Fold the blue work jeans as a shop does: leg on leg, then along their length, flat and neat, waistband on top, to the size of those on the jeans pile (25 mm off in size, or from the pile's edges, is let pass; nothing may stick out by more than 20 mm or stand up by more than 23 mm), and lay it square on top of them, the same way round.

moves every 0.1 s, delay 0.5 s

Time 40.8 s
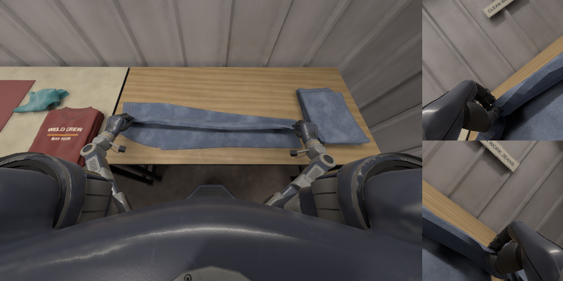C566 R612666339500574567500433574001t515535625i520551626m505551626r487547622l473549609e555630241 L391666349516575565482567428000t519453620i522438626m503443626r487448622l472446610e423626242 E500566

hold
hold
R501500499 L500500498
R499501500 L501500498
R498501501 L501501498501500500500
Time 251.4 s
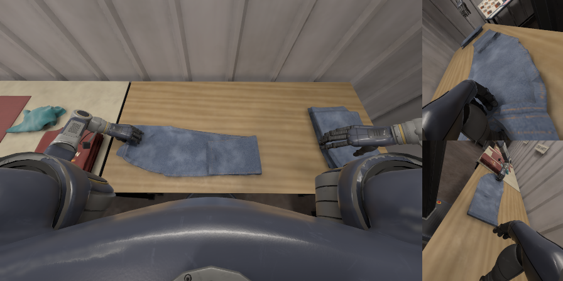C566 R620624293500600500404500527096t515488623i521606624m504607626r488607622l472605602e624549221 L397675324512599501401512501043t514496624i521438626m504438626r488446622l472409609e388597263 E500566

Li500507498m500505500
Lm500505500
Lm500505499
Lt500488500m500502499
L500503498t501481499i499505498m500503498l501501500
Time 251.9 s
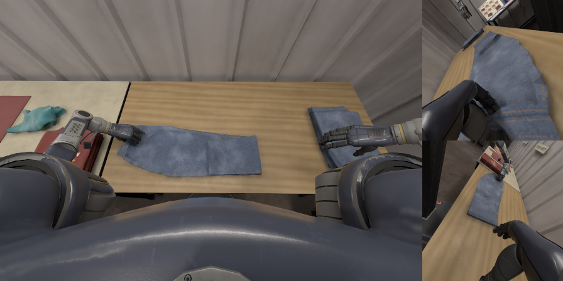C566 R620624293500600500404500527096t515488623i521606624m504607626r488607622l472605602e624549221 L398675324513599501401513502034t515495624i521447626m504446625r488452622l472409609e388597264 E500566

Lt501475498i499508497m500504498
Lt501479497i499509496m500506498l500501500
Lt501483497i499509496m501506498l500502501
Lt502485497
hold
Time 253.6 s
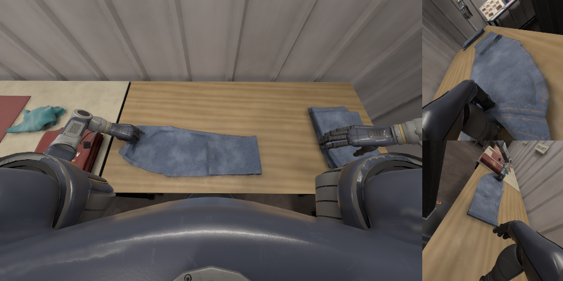C566 R620624292500600500404500527096t515488623i521606624m504607626r488607622l472605602e624549221 L399672324512599500401512500007t515476623i520454624m505454625r488453622l472412609e387597260 E500566

L507486499500500504500e495493495
L508486499500500503500e495493496
L509487499500500503500e496495496
L508488499500500503500e497496496
L507489499500500502500e497496497
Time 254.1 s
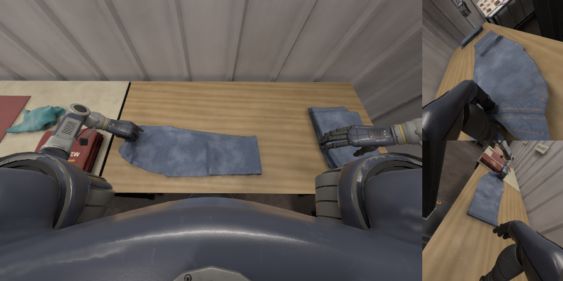C566 R620624292500600500404500527096t515488623i521606624m504607626r488607622l472605602e624549221 L401665323505600500400505500007t515476623i520454624m505454625r488453622l472412609e385595256 E500566

L505491499500500502500
L504494500
L502496500
hold
hold
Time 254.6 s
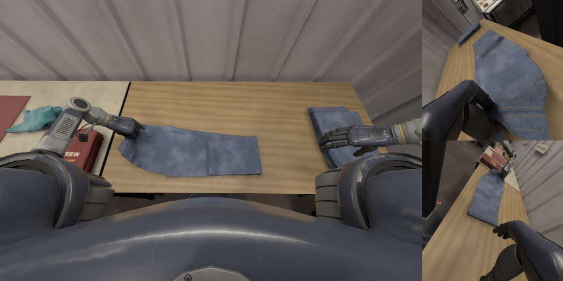C566 R620624292500600500404500527096t515488623i521606624m504607626r488607622l472605602e624549221 L406657323499600500400499501007t515476623i520454624m505454625r488453622l472412609e383592253 E500566

hold
hold
hold
hold
hold
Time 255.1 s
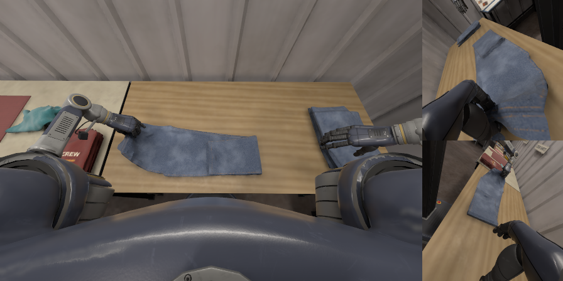C566 R620624292500600500404500527096t515488623i521606624m504607626r488607622l472605602e624549221 L407655324498600499400498501007t515476623i520454624m505454625r488453622l472412609e382591253 E500566

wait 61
L503496499500500501500
L506492499501500502500
L510488499501500503500
L513485498500500504500
L515483498500500505500
L517481499500500505500
L518481499500500505500e496489505
L518481499500500505500e496489507
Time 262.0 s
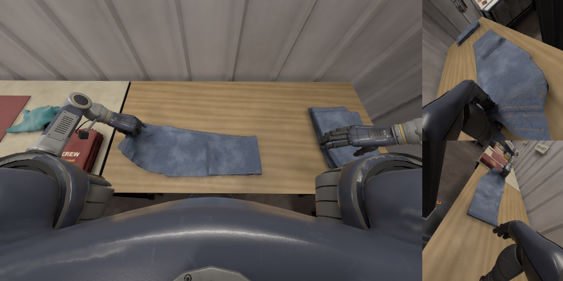C566 R620624292500600500404500527096t515488623i521606624m504607626r488607622l472605602e624549221 L409652324495600500400495501007t515476623i520454624m505454625r488453622l472412609e382590252 E500566

L517481499501500505500e496489507
L518481499501500505500
L518481499500500506500
L518481499500500506500
L518481499500500506500
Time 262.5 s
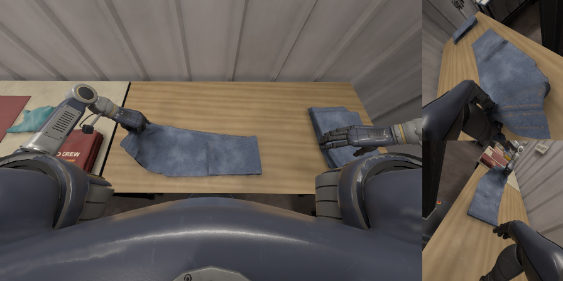C566 R620624292500600500404500527096t515488623i521606624m504607626r488607622l472605602e624549221 L418643323485599500401485501007t515476623i520454624m505454625r488453622l472412609e380586254 E500566

L518481499500500507500
L518482499500500507500
L519483499500500507500
L521484499500500508500e504483527
L522486499501500508500e506483528
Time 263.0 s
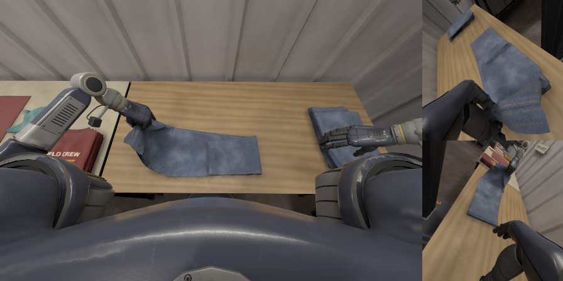C566 R620624292500600500404500527096t515488623i521606624m504607626r488607622l472605602e624549221 L428633323474597500403474500007t515476623i520454624m505454625r488453622l472412609e378580260 E500566

L520488498500500508500e508486527
L518490498500500507500e509488525
L515493499500500505500
L510495499500500504500
L504497499
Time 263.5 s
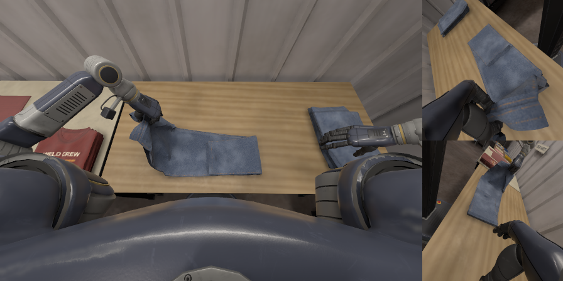C566 R620624292500600500404500527096t515488623i521606624m504607626r488607622l472605602e624549221 L440623323459591501409459500007t515475623i520454624m505454625r488453622l472412609e380572274 E500566

hold
hold
hold
hold
hold
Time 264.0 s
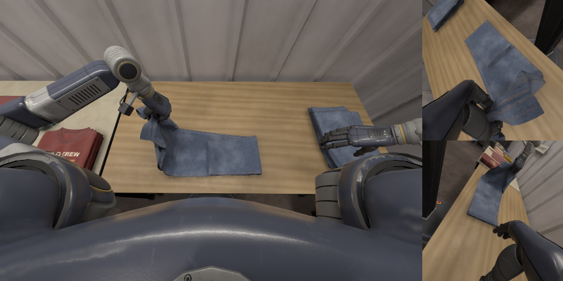C566 R620624292500600500404500527096t515488623i521606624m504607626r488607622l472605602e623549221 L446620323452588500412452500007t515475623i520454624m505454625r488453622l472412609e384568283 E500566

hold
hold
hold
L499499498
hold
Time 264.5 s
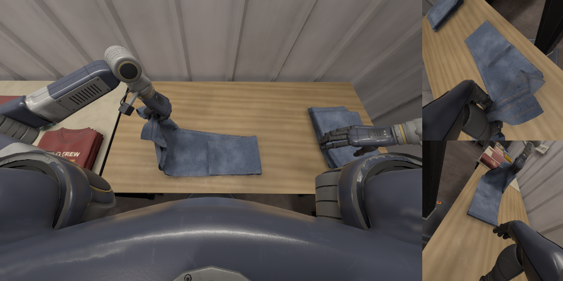C566 R620624292500600500404500527096t515488623i521606624m504607626r488607622l472605602e623549221 L446620323452588500412452500007t515475623i520454624m505454625r488453622l472412609e384568283 E500566

hold
hold
hold
hold
hold
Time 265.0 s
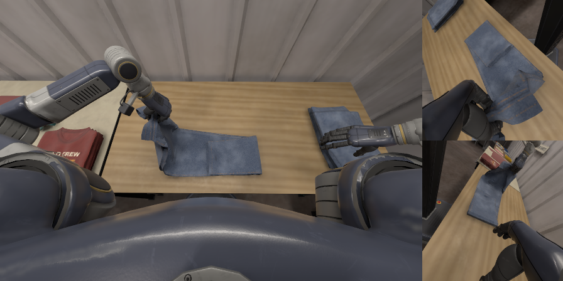C566 R620624292500600500404500527096t515488623i521606624m504607626r488607622l472605602e623549221 L445620323452588500412452500007t515475623i520454624m505454625r488453622l472412609e384568283 E500566

hold
hold
hold
hold
hold
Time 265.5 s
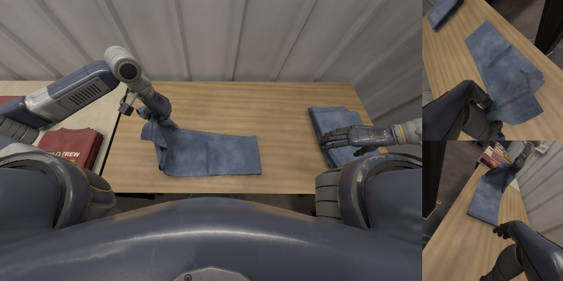C566 R620624292500600500404500527096t515488623i521606624m504607626r488607622l472605602e623549221 L445620323452588500412452500007t515475623i520454624m505454625r488453622l472412609e384568283 E500566

hold
hold
hold
hold
hold
hold
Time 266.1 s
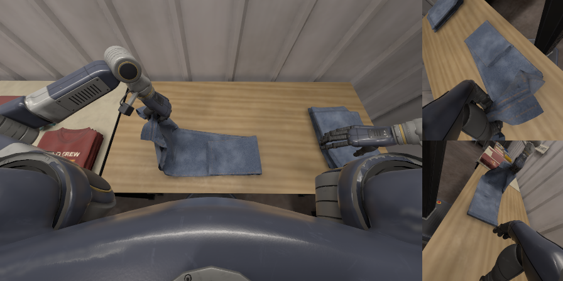C566 R620624292500600500404500527096t515488623i521606624m504607626r488607622l472605602e623549221 L445620323452588500412452500007t515475623i520454624m505454625r488453622l472412609e384568283 E500566

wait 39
B500498500
B500491500
B500480500
B500467500
B499457500
B499450500
B500447500
B500447500
B499451500
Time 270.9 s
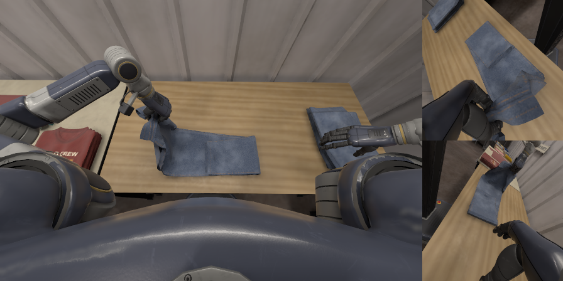C566 R621623292501600500404501527096t515488623i521606624m504607626r488607622l472605602e628549221 L446621323453588500412453500007t515475623i520454624m505454625r488453622l472412609e389568283 E500566

B499458500
B500468500
B500479500
hold
hold
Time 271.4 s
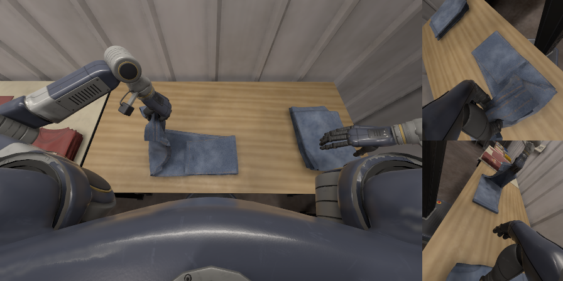C566 R620624292500600500404500527096t515488623i521606624m504607626r488607622l472605602e625549221 L445620323452588500412452500007t515475623i520454624m505454625r488453622l472412609e386568283 E500566

hold
hold
hold
hold
hold
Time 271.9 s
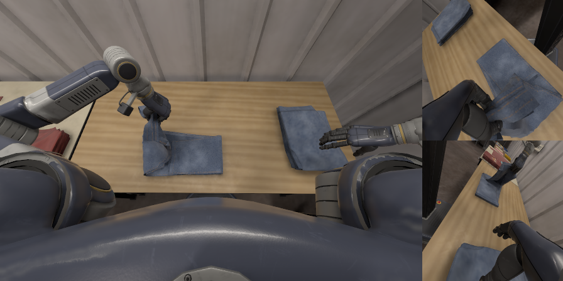C566 R619624292500600500404500527096t515488623i521606624m504607626r488607622l472605602e622548221 L444620323452588500412452500007t516475623i520454624m505454625r488453622l472412609e382568282 E500566

hold
hold
hold
hold
hold
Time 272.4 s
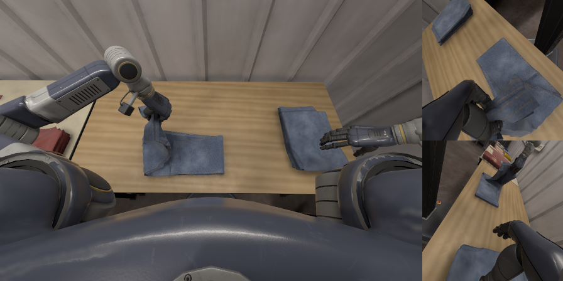C566 R620624292500600500404500527096t515488623i521606624m504607626r488607622l472605602e623549221 L445620323452588500412452500007t516475623i520454624m505454625r488453622l472412609e383568283 E500566

hold
hold
hold
hold
hold
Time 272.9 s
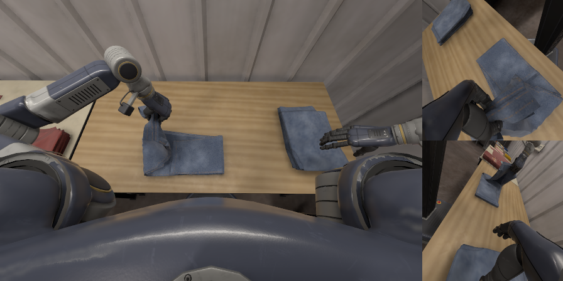C566 R620624292500600500404500527096t515488623i521606624m504607626r488607622l472605602e624549221 L445620323452588500412452500007t516475623i520454624m505454625r488453622l472412609e384568283 E500566

hold
hold
hold
hold
hold
hold
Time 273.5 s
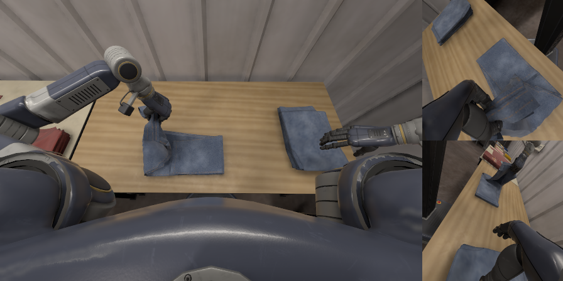C566 R620624292500600500404500527096t515488623i521606624m504607626r488607622l472605602e624549221 L445620323452588500412452500007t516475623i520454624m505454625r488453622l472412609e384568283 E500566

hold
hold
hold
hold
hold
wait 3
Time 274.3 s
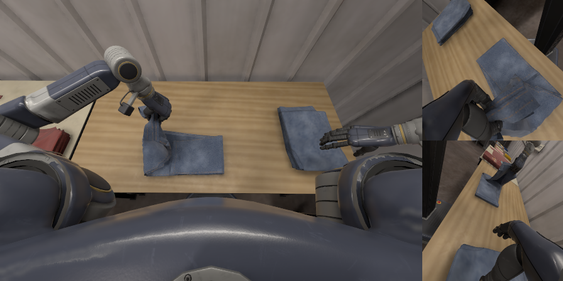C566 R620624292500600500404500527096t515488623i521606624m504607626r488607622l472605602e623549221 L445620323452588500412452500007t516475623i520454624m505454625r488453622l472412609e384568283 E500566

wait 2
L504500499500500502500
L509502499500500505500
L514505499500500508500
L519507499501500509500
L522509499501500511500
L523510499500500512500
L523511499500500511500
L522512499500500511500e535499528
L522514498500501511500e538499526
